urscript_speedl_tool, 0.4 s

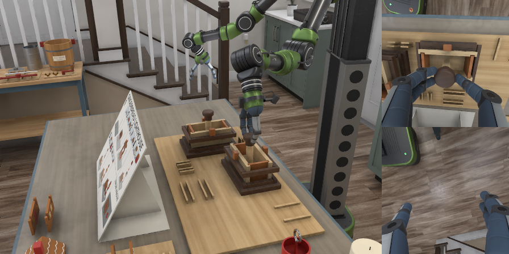R 45 714 2139, 0 100 0, -100 0 -3, 126, tips 0 -75 146, 12 74 147, -12 74 147. L 167 536 1022, -1 100 5, 18 6 -98, 33, tips 0 26 145, 12 -24 146, -12 -25 147. Base. Camera 699, -2 44 90, 100 4 0

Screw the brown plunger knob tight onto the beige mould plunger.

speedl(in_tool([0.000, 0.000, 0.000, 0.00, 0.00, 0.00]), a=5) # right
rq_move(0) # right
set_thumb([0.000, 0.000, 0.000]) # right
set_index([0.000, 0.000, 0.000]) # right
set_middle([0.000, 0.000, 0.000]) # right
speedl(in_tool([0.000, -0.001, -0.002, -0.03, 0.04, 1.06]), a=5) # left
rq_move(217) # left
set_thumb([0.000, 0.005, 0.001]) # left
set_index([0.000, -0.004, -0.001]) # left
set_middle([0.000, 0.000, 0.000]) # left
set_base([0.000, 0.000, 0.000])
